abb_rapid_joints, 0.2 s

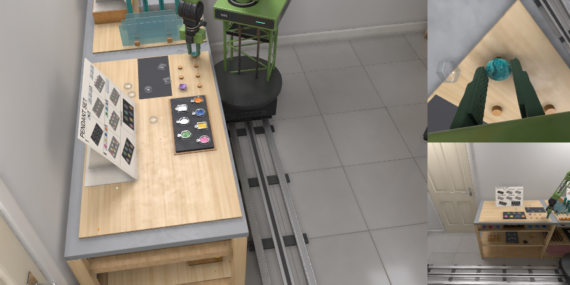R joints 6 30 135 0 16 -5, 606 -54 28, 0 0 -100, 1 100 0, 33. Torso joints 603. Base. Camera 2161 704 1359, -61 -26 -75, -37 93 -3
MoveAbsJ [5.6,29.6,134.9,0.0,15.7,-4.8], vmax, fine, tool0;
g_MoveTo 32.9;
Set_torso [603.2];
Set_base [0.0,0.0,0.0];

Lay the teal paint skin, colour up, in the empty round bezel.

MoveAbsJ [5.1,27.8,132.5,0.0,20.0,-2.5], vmax, fine, tool0;
g_MoveTo 31.4;
Set_base [-0.1,-0.1,0.0];
